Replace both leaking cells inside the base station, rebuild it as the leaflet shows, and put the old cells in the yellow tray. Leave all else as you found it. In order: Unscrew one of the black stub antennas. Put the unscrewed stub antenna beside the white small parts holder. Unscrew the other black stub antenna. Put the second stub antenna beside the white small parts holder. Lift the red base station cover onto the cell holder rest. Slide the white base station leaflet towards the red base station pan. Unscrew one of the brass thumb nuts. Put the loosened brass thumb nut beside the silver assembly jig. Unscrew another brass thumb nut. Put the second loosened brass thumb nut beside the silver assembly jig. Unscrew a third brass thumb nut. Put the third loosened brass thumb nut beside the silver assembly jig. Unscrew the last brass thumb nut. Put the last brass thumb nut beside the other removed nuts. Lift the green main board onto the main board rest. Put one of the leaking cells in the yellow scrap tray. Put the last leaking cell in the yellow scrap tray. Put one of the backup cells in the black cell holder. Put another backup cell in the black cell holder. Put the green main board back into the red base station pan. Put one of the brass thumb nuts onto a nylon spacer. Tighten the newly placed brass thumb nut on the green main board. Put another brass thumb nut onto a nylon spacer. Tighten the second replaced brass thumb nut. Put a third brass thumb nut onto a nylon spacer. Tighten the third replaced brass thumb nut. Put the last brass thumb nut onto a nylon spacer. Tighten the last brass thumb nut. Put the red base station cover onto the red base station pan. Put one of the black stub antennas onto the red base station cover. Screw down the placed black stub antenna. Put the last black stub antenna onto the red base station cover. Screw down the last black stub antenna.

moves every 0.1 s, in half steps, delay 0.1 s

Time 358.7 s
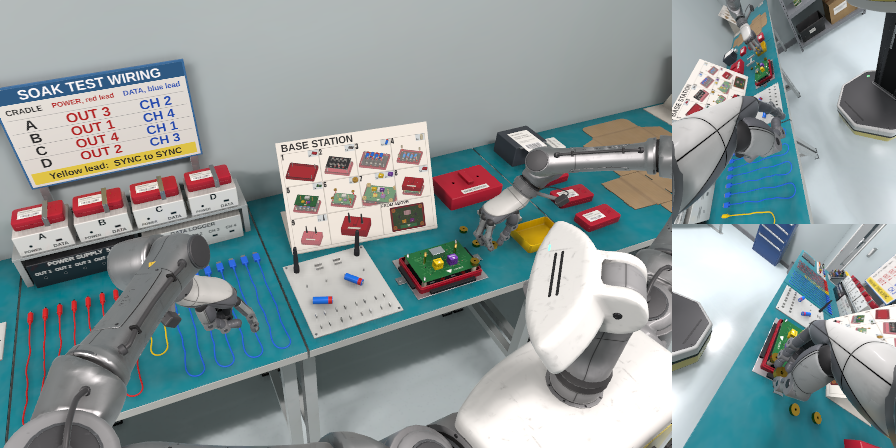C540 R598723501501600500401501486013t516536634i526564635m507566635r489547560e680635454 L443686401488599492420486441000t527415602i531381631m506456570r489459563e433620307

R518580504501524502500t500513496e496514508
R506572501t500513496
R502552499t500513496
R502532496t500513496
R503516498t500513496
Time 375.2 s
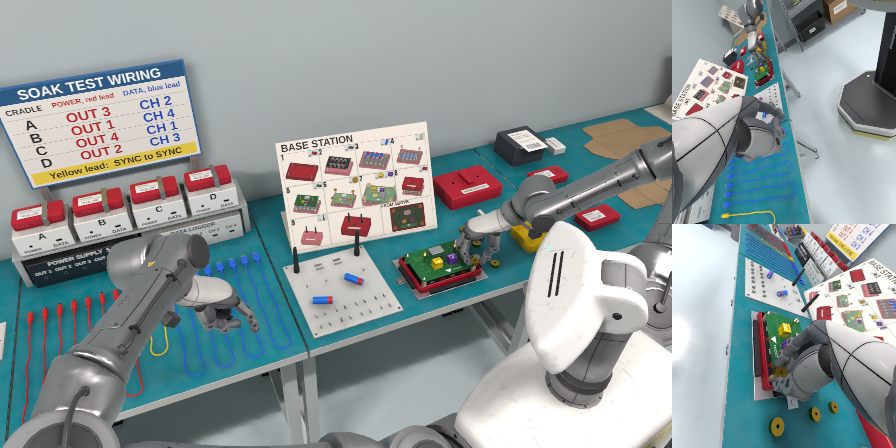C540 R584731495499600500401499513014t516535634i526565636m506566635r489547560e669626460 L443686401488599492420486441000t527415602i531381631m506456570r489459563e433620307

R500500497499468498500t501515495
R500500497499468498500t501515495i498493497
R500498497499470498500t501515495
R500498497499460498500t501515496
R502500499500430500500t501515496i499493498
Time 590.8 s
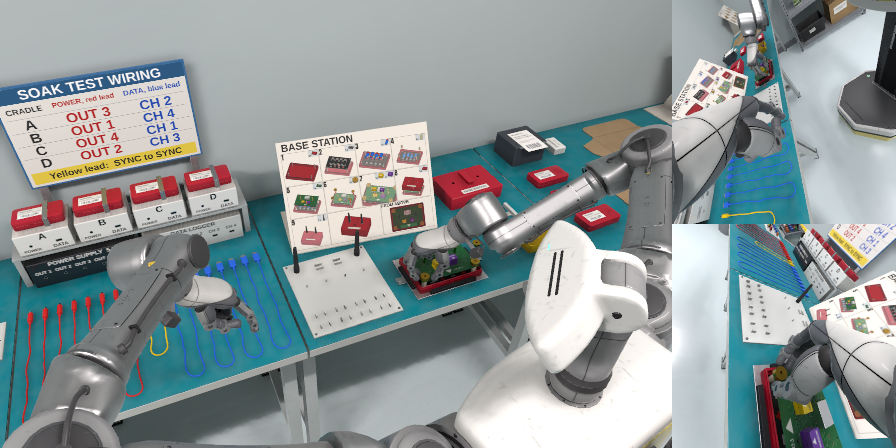C540 R551731482500600501402500517026t515529634i525572635m507572635r489543570e654638473 L443686401488599492420486441000t527415602i531381631m506456570r489459563e433620307

R500498497497468500500
R500498497497466500500
R501496504502468499500e418416495
R502496506504474499500e439446497
R500498497502476499500e478496504
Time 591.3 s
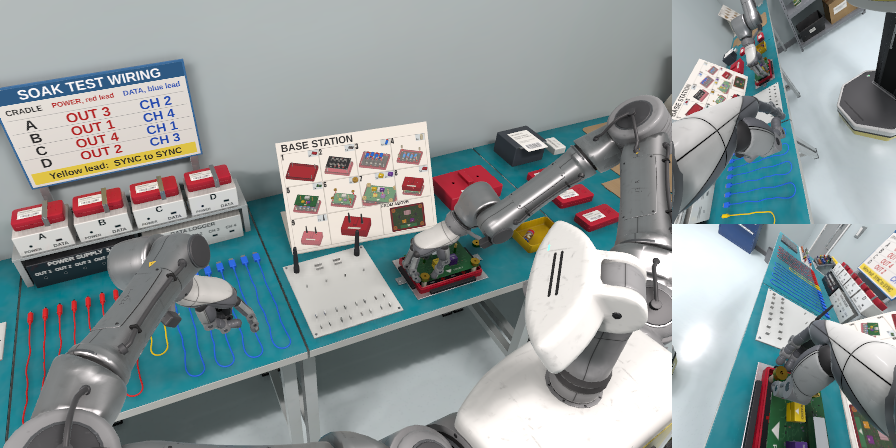C540 R551731483500600500401500488026t515529634i525572636m507572635r489543571e640622472 L443686401488599492420486441000t527415602i531381631m506456570r489459563e433620307

R501498492499476498500
R502500493499476498500
R503500498499476498500
R502498499499476498500
R502498499500476500500
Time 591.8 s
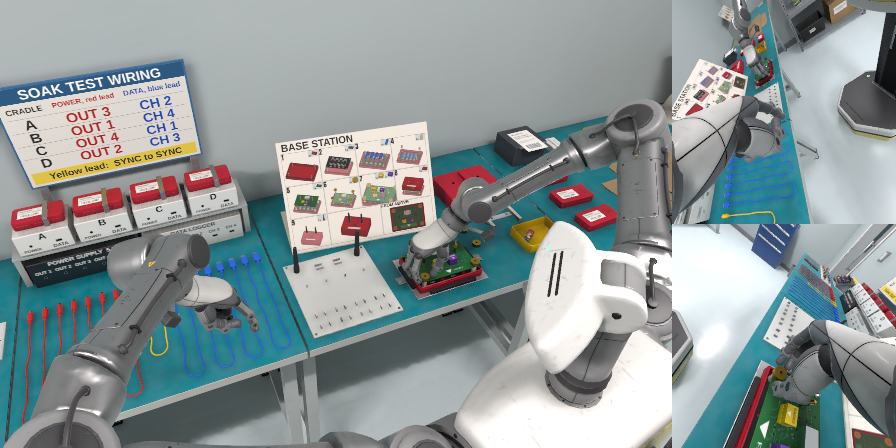C540 R551731482500600500406500467026t515529634i525572636m507572635r489543571e644632474 L443686401488599492420486441000t527415602i531381631m506456570r489459563e433620307

R500498497500478500500
R502498499500476500500
R502500499500452500500e475536517
R502500499499418498500
R499498498499396498500e431554528
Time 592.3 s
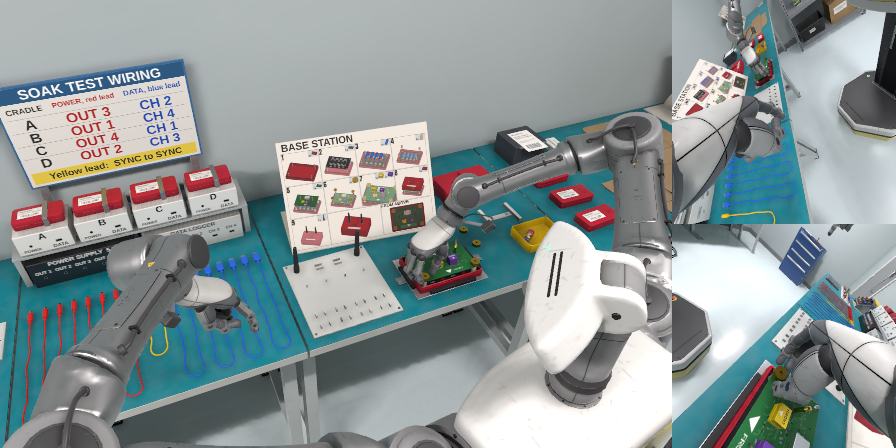C540 R551731482500600501421500438026t515529634i525572636m507572635r489543571e641640478 L443686401488599492420486441000t527415602i531381631m506456570r489459563e433620307

R499498498499390498500e410546527
R500500497499388498500
R500498497499388498500e400528514
R502500499500388497500
R500498500503388498500e406506502
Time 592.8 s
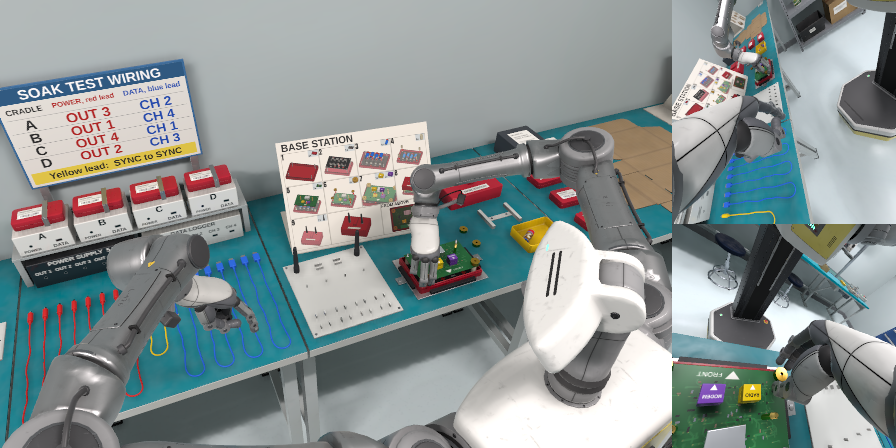C540 R551731482498600499509499400026t515529634i525572636m507572635r489543571e620649482 L443686401488599492420486441000t527415602i531381631m506456570r489459563e433620307

R500500500503388498500e414492496
R502498499503390498500
R502500499503410498500e451498495
R503498500503438498500
R503498500503466498500
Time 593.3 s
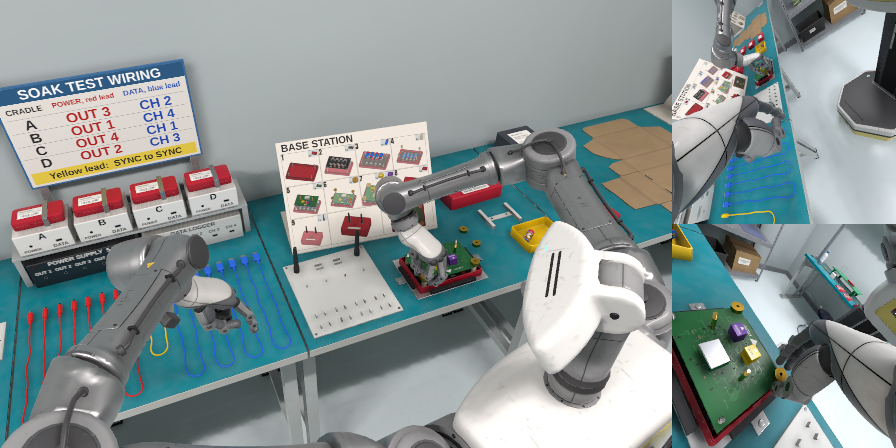C540 R551731482499600499583500445026t515529634i525572636m507572635r489543571e606647482 L443686401488599492420486441000t527415602i531381631m506456570r489459563e433620307

R503500500
hold
R502500499500500500500
hold
Ri500499500
Rt501504500i500496500m500496500
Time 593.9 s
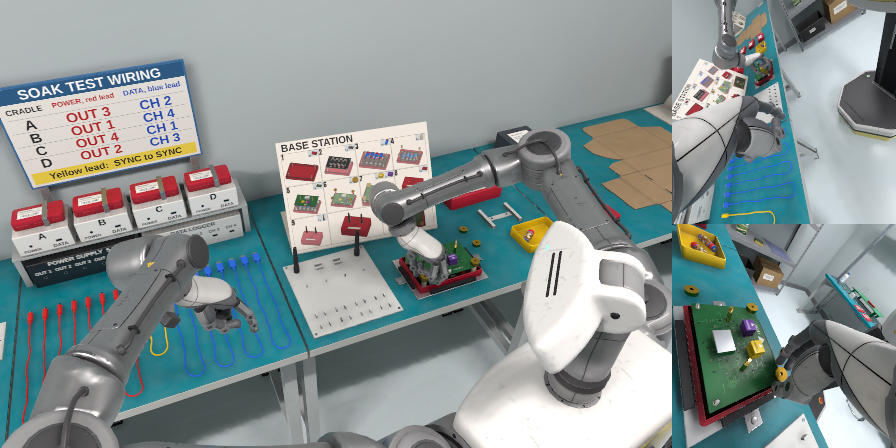C540 R551731482500600500589500454026t515529634i525572636m507572635r489543571e605648482 L443686401488599492420486441000t527415602i531381631m506456570r489459563e433620307

Ri500495500
Rt501504500i500495500m500495500
R502498499500502500500t500499500i500494500m500495500
Ri500494500m500495500
Rt500501500i500499500m499500500
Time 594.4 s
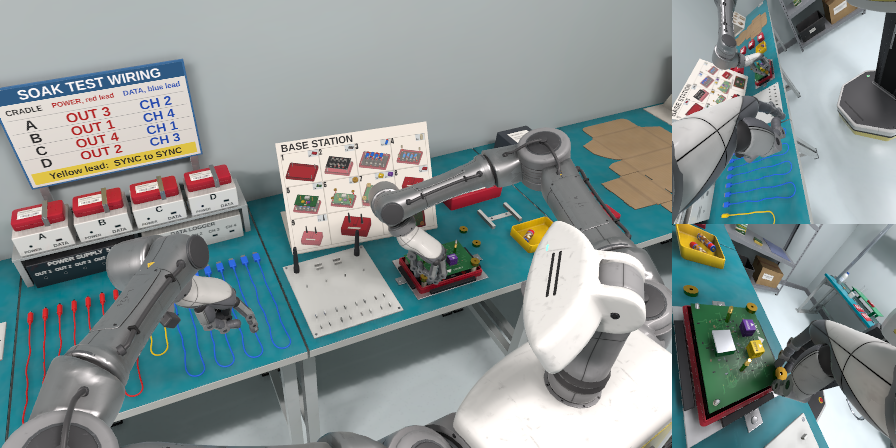C540 R551731482500600500588500453018t515531634i526565636m507565636r489543571e605648482 L443686401488599492420486441000t527415602i531381631m506456570r489459563e433620307

Rt501508499i499497499m500498499r500500499
R503498500500502500500t501514497i499496498m500496498r500500497
R503498500500510500500t501515496i499493497m500494497
R504498499501520502500t501514496r500500497
R504498499501538502500t501515496i499492497m499493497r500500497
R504498499500558500500t501515496r500500497e514500502
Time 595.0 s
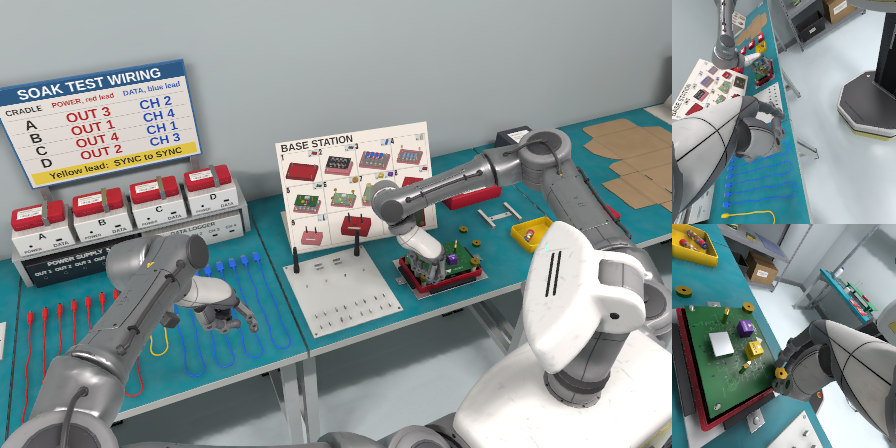C540 R551731482500600500583500444015t516533634i526564635m507565635r489543567e607648482 L443686401488599492420486441000t527415602i531381631m506456570r489459563e433620307

R503498500500582500500t501515496r500500497
R502498499500600500500t501515496i498493498r500501497e547496502
R503498500498610501500t501515496r500501497
R503498500500612503500t501515496e576494500
R504498499500612503500t501515496r500501498
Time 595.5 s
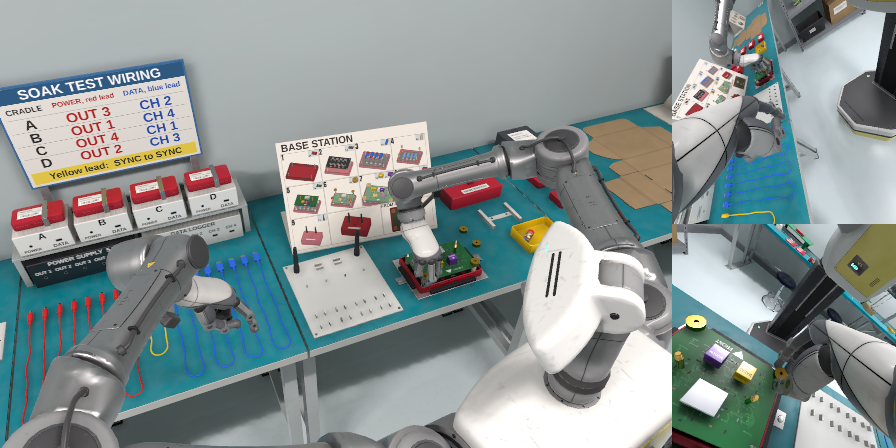C540 R551731482501600500516500401015t516534634i526564635m506565635r489544562e620646482 L443686401488599492420486441000t527415602i531381631m506456570r489459563e433620307

R504498499500612503500t501514496e587476488
R503498500500612503500t501514496r500501499
R503498500500612503500t501514496r500502499e578460477
R504498499500606503500t501514496
R503498500501594502500t501514496
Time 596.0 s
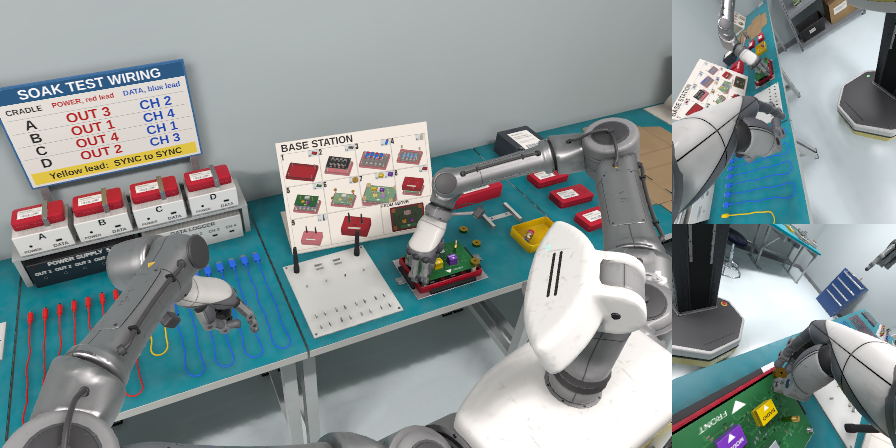C540 R551731482501600500432501426015t516534634i526564636m506565635r489546560e638640478 L443686401488599492420486441000t527415602i531381631m506456570r489459563e433620307

R502500499501582502500t500514496e500422474
R503498498501556504500t500514495
R503498498501532504500t500514496
R500500497501520502500t500514495
R502498496500518500500t500514496e454452490
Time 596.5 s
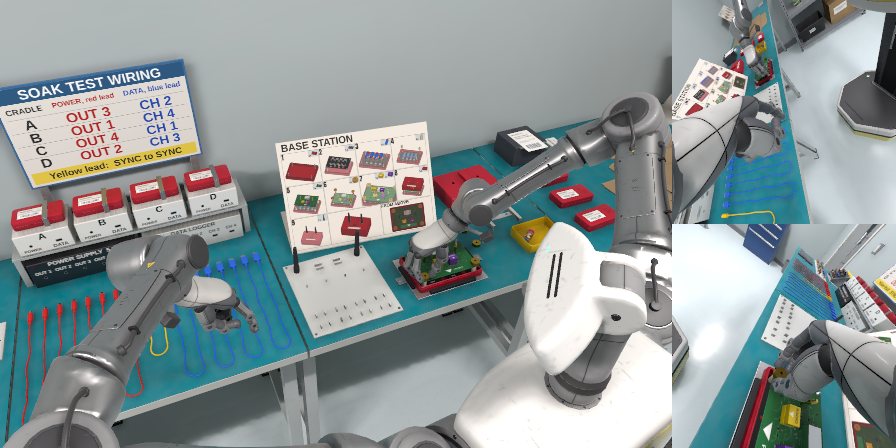C540 R551731482500600500402500481014t516534634i526564636m506565635r489547560e637620472 L443686401488599492420486441000t527415602i531381631m506456570r489459563e433620307

R499502486496514498500t500514496e511516504
R501500492499516498500t500514496e579582514
R506498505503520500500t500515496i500495499
R508496507504522502500t500515495i500498499
R504498502502520503500t500514496i499496499m500491497
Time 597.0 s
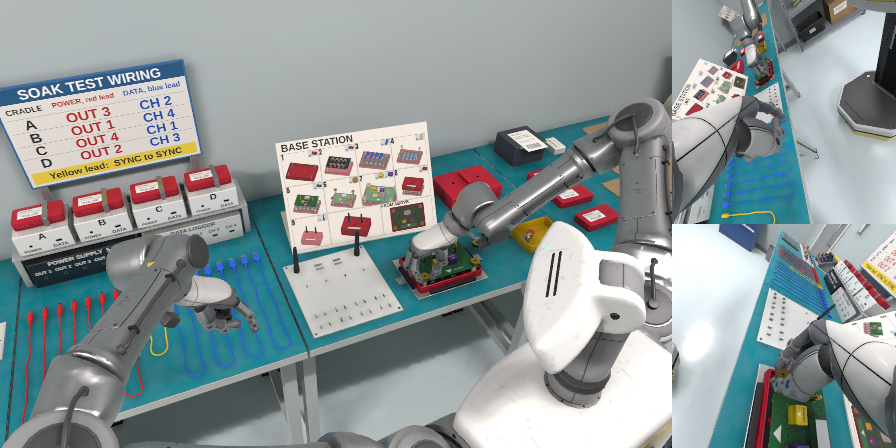C540 R551731481501600499400501497013t516535634i526562635m506566635r489547560e648631473 L443686401488599492420486441000t527415602i531381631m506456570r489459563e433620307

R501498502501520502500t499513496i499495498m500490496
R502498503501518502500t499513496
R504498502501520502500t499511497m500491497
R503498500502546499500t499512496m499491496
R503500500502578499500t499513496m499490496
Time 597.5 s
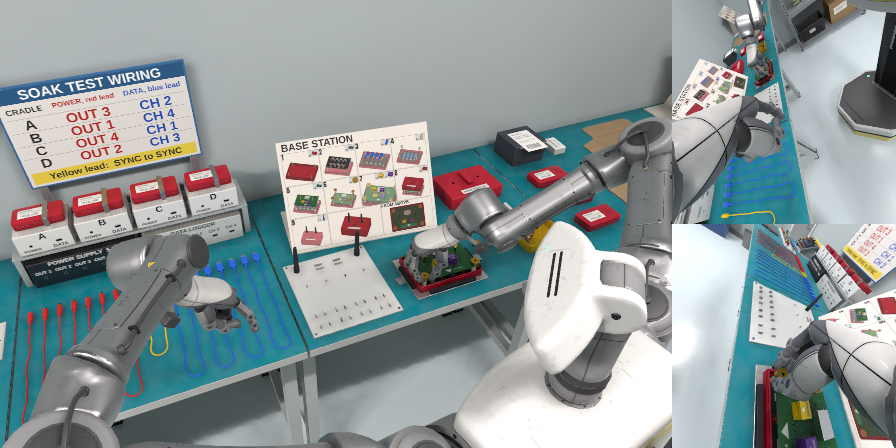C540 R551731481500600500401500516013t516535634i526562635m507566636r489547560e655641473 L443686401488599492420486441000t527415602i531381631m506456570r489459563e433620307

R504498502501600502500t499513496
R504498502501608502500t499513496e466550521
R504498502503612500500t499513496
R504498502502614499500t499513496e405526533
R504498502502614499500t499513496
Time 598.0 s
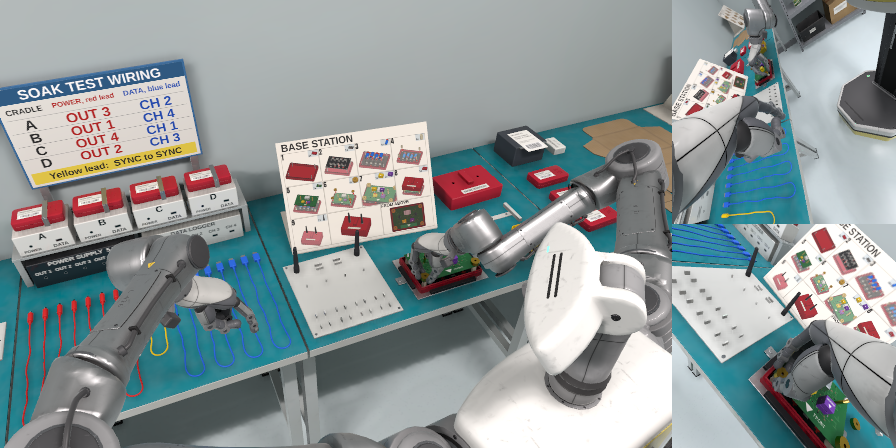C540 R550731481499600499452500588013t516535634i526563635m507566636r489547560e645654479 L443686401488599492420486441000t527415602i531381631m506456570r489459563e433620307

R504498499500612497500t499513496e378500526
R504498499502598496500t499513496
R504496499502576496500t499513496
R506496498500548497500t499513496
Rt499513496
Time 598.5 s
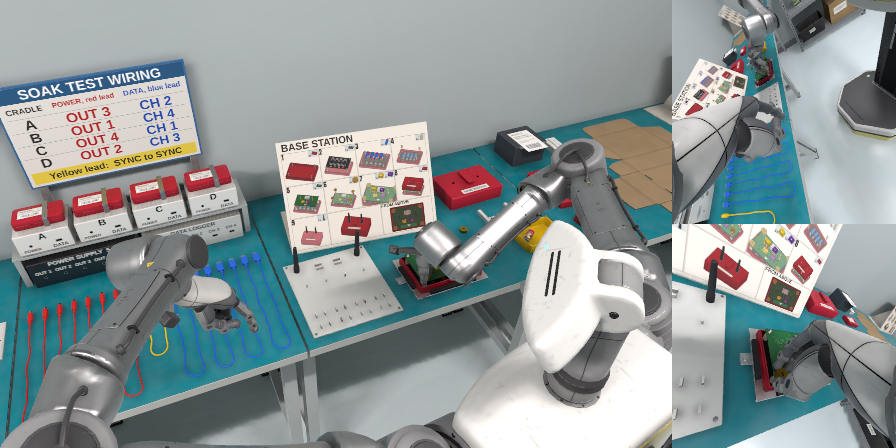C540 R550731482499600500534500594013t516535634i526562635m506566636r489547560e623656483 L443687401488599492420486441000t527415602i531381631m506456570r489459563e433620307

Rt499513496
R505496496500500500500t499513496
Rt499513496
Rt499513496
R503498498500500500500t499513496
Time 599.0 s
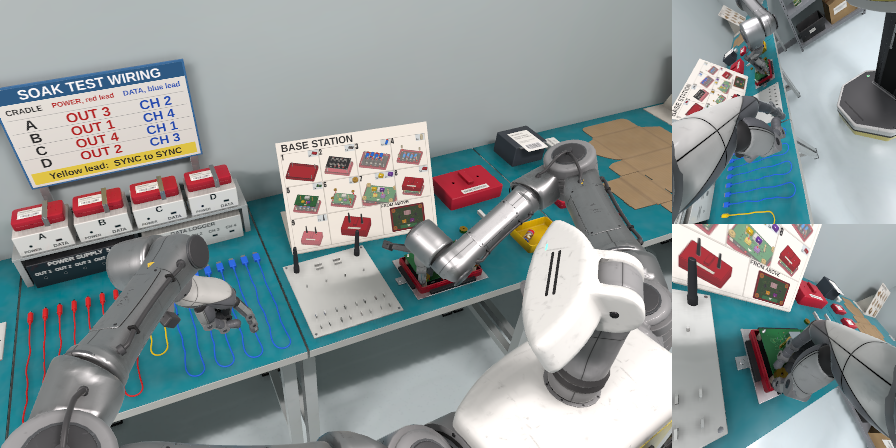C540 R550731482500600500539500592013t516535634i526562635m507566636r489547560e622656483 L443686401488599492420486441000t527415602i531381631m506456570r489459563e433620307

Rt498513496
Rt498513496m500490495
Rt498513496
Rt498513496i498496499
Rt499507498i499498499m499494498
Rt500501500i500499500m500499500
R506496498500494500500t500499500i501500500m500501500
R506496498500486500500i500501500
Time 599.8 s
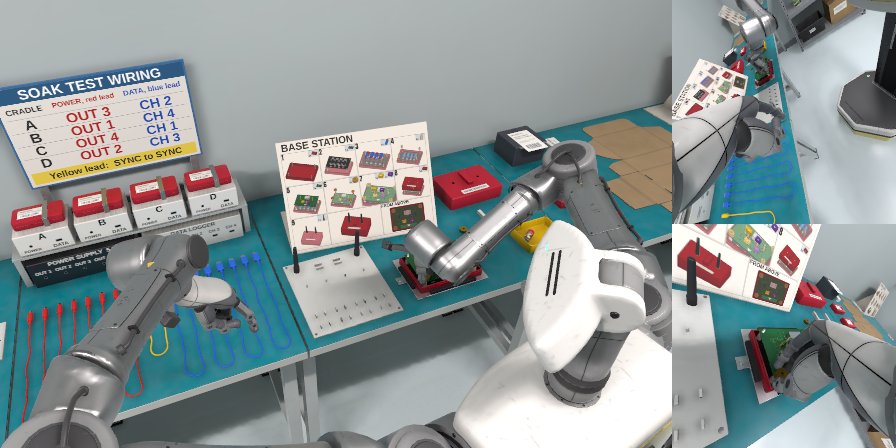C540 R550731482500600500539500592015t516534634i526564636m507567636r489547560e622656483 L443686401488599492420486441000t527415602i531381631m506456570r489459563e433620307

R504498499498462501500t500499500m500501500
R502500499498426501500i500501500
R503500500498396501500t499496499i500503499m500504500e596484484
R504498499498384501500t499496499i499507499r500498505
R503496498500382503500i499506500r500497507
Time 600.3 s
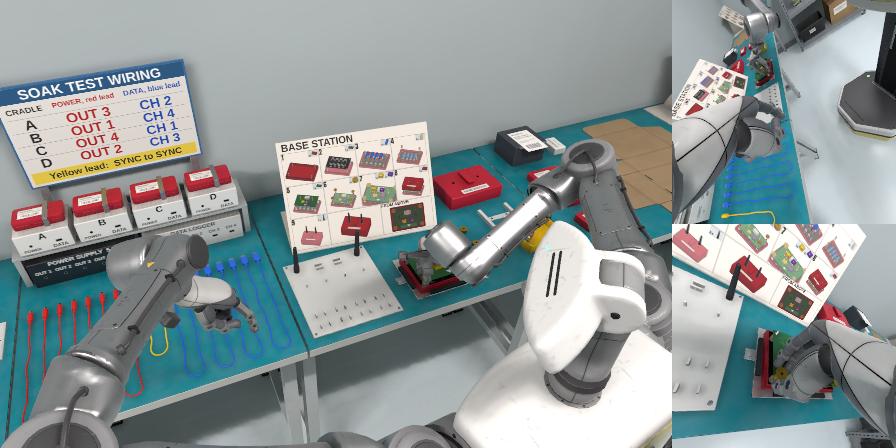C540 R551731482501600500494501600020t515531634i527566635m507569636r489547560e634654481 L443686401488599492420486441000t527415602i531381631m506456570r489459563e433620307

R503498498500382503500t500500501r500497507e603476466
R503498498500380503500r500499506
R503498498498380504500
R502496499499396506500t500501500r500500503e512442483
R501494502499430506500
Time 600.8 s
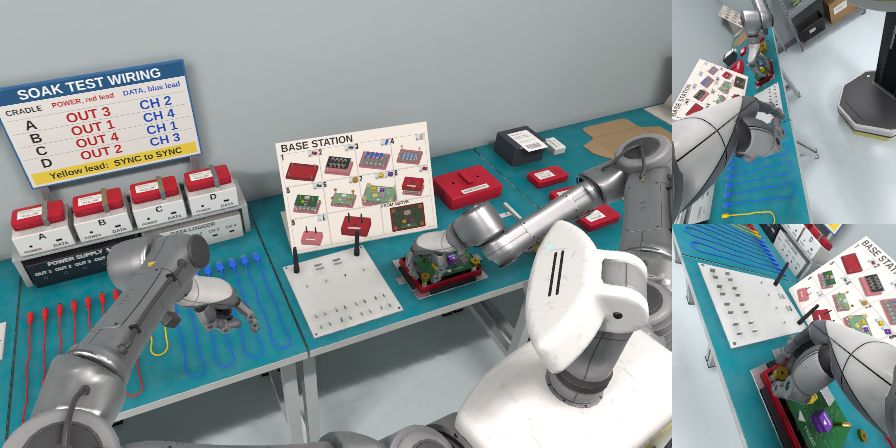C540 R551731481502600500407502536026t515529635i526572635m507570635r489544570e655643473 L443686401488599492420486441000t527415602i531381631m506456570r489459563e433620307

R501494502498456504500m500503501
R500496500500464503500m500501500
R500498497501466502500
R500498497500468500500e444438500
R501498502500470500500e439440499
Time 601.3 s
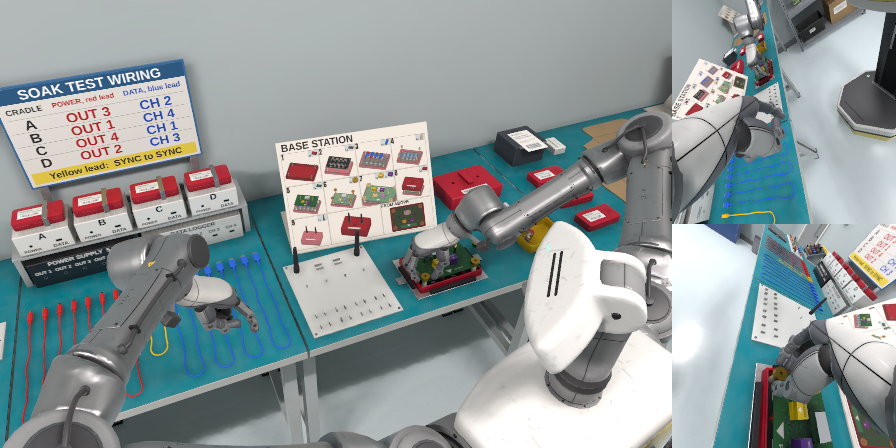C540 R551731482500600500400500498026t515530634i526572635m507572635r489544571e647630473 L443686401488599492420486441000t527415602i531381631m506456570r489459563e433620307

R500498503502468499500
R500498500502456499500
R501498494499442498500e512572521
R504498495497436500500
R502496496499424498500
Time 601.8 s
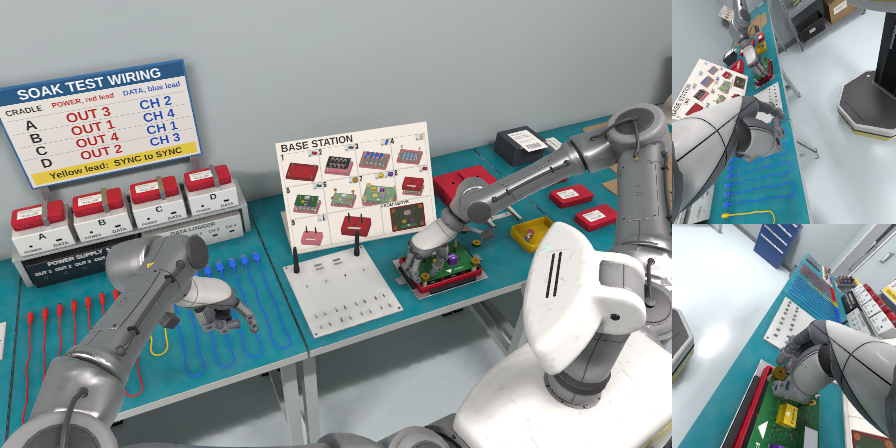C540 R551731482500600501409500459026t515530634i526572635m507572635r489544571e644636476 L443686401488599492420486441000t527415602i531381631m506456570r489459563e433620307

R502498496499404498500
R500498497499390498500e422558530
R500500497499384498500
R502498499499384498500e395534521
R502500499500384497500
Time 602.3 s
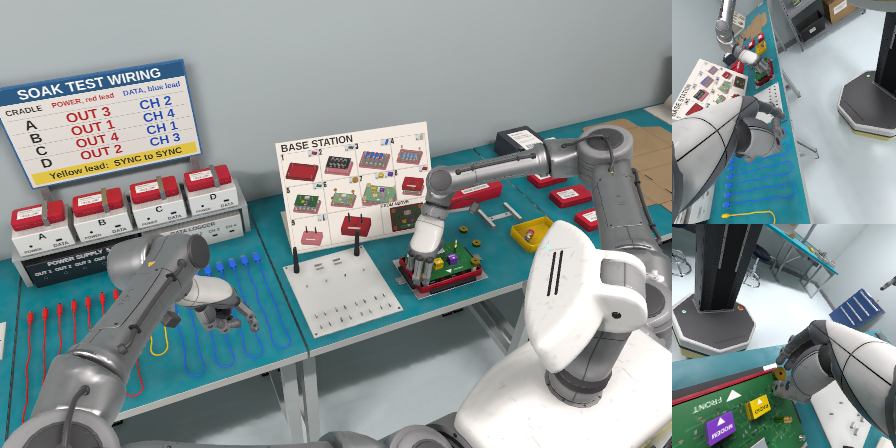C540 R551731482498600501476500403026t515530634i526572635m507572635r489544571e628648482 L443686401488599492420486441000t527415602i531381631m506456570r489459563e433620307

R502498499500402497500e414516506
R503500500502430496500
R504500502502460496500
R503500500
hold
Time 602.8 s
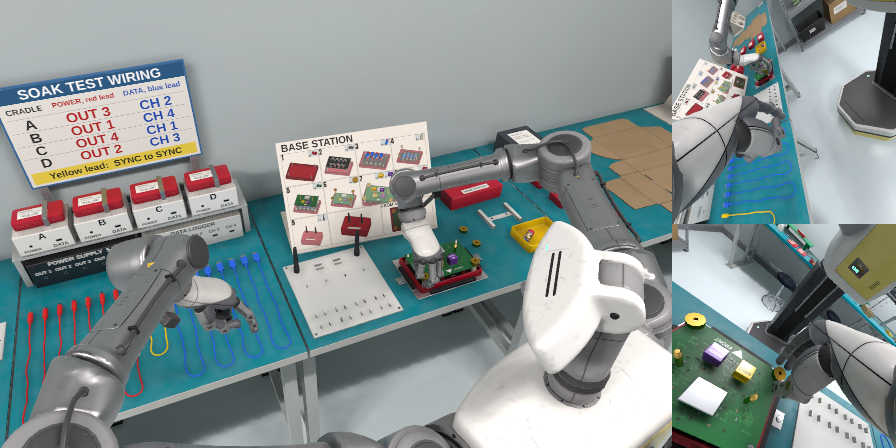C540 R551731482499600499539500408026t515530634i526572635m507572635r489544571e615650483 L443686401488599492420486441000t527415602i531381631m506456570r489459563e433620307

R503500500502500499500
hold
Rt501504500i500497500m500496500
Rt501505500i500495500m500495500
Rt501505500i500495500m500495500
Rt500500499i500495500m500495500
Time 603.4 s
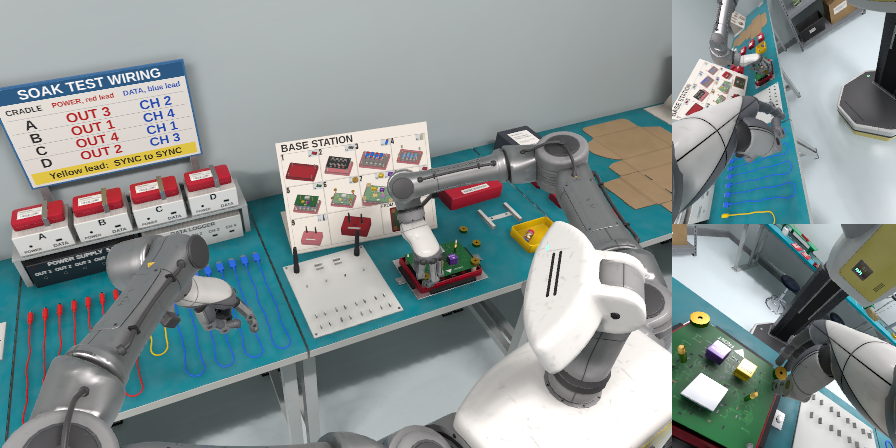C540 R551731482500600500540500408020t516533634i526569635m507569635r489544571e615651483 L443686401488599492420486441000t527415602i531381631m506456570r489459563e433620307

Rt500499500i500495500m500497500
R504500499500502500500t500501500i500499500m500499500
R503500500t501509498i499498499m500497498r500500499
Rt502517496i499495498m499494497r500500497
R503498500500506500500t502520494i499492497m499491496
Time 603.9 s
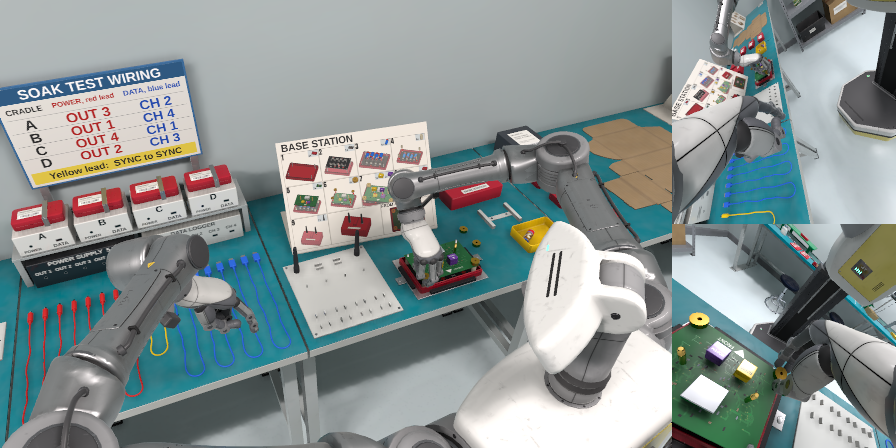C540 R551731482500600500539500408016t516534634i525566635m507566636r489544571e615651483 L443686401488599492420486441000t527415602i531381631m506456570r489459563e433620307

R502498499500518500500t501516495i499493497r500500497
R503498498500536500500t501513496i499494498m500493497r500500497
R503498498501556502500t501512496i499495498r500500497e533492500
R504498499501574502500t501514495i498494498r500500497
R504498499498590501500t501516495i498493498m500494497r500501497
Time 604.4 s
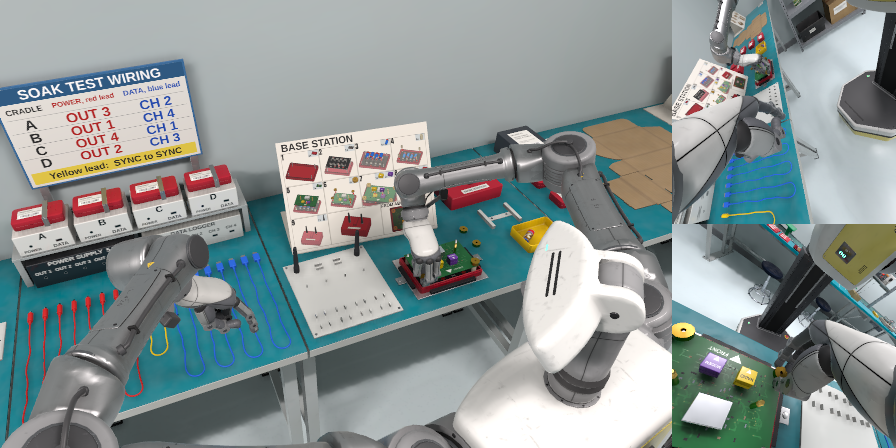C540 R551731482500600501509501400014t516535634i526565635m506565635r489544566e623649482 L443686401488599492420486441000t527415602i531381631m506456570r489459563e433620307

R504498499498600501500t501518495i498492498m500492497r500501497e580484489
R504498499500604503500t501518494m500493497r500501497
R503498498501604502500t501517494e577464478
R502498499501604502500t501517494m500492497r500501498
R502498499500592503500t501517495i498491497e547452476
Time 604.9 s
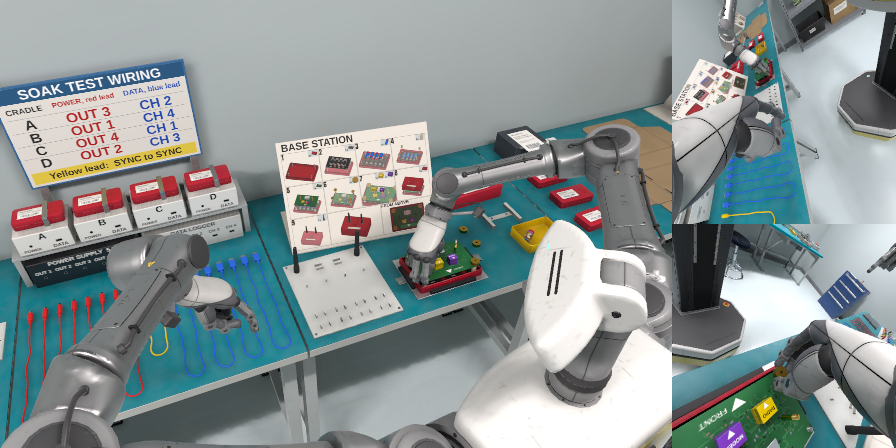C540 R551731482501600501428501431013t516536634i526565635m507565635r489545561e642641477 L443686401488599492420486441000t527415602i531381631m506456570r489459563e433620307

R502498499500566503500t501517495r500502499
R502498499501546502500t501517495
R502498499501538502500t501517494
R502498499501538502500t501517494
R503498500501538502500t500517494
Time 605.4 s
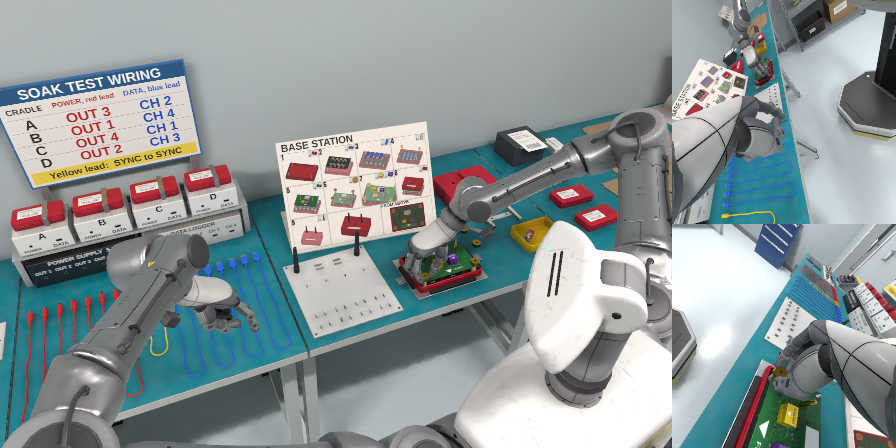C540 R551731482501600500404501473013t516536634i526565635m507565635r489547560e646633474 L443686401488599492420486441000t527415602i531381631m506456570r489459563e433620307

R502498496501538502500t500517495
R501498494501536502500t500516495
R502500496501538502500t500517495
R504498499501538502500t500517494
R503498500500540503500t500517494
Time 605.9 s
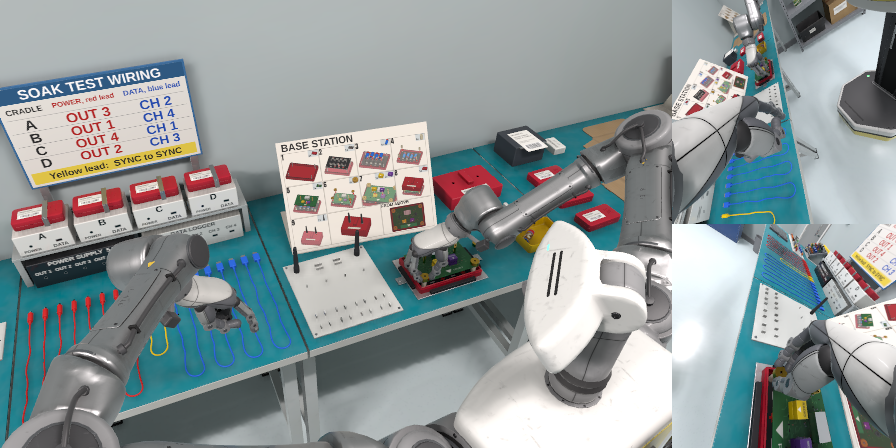C540 R551731482501600500401501510013t516536634i526565635m507565635r489547560e653638473 L443686401488599492420486441000t527415602i531381631m506456570r489459563e433620307

R502500499500554500500t500517494
R502500499500580500500t500517494e505554509
R502498499501598502500t500517495
R500498500501604502500t500517495
R500498500502604499500t500517494e423530532
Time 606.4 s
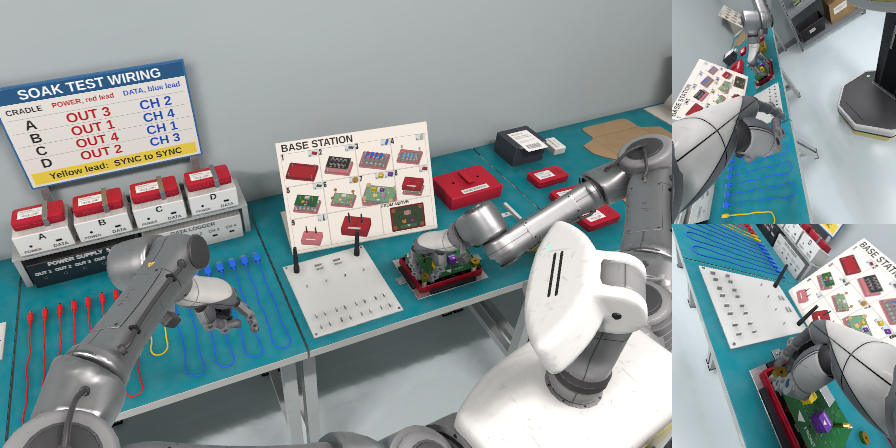C540 R551731482500600499427500568013t516536634i526565635m507565635r489547560e652651476 L443686401488599492420486441000t527415602i531381631m506456570r489459563e433620307

R499498498502604499500t500517494
R502498499502604499500t500517494e396516530
R502498499500604497500t500517494
R502498499502592496500t500517494
R502498499501576494500t500517494m499493497e420510511
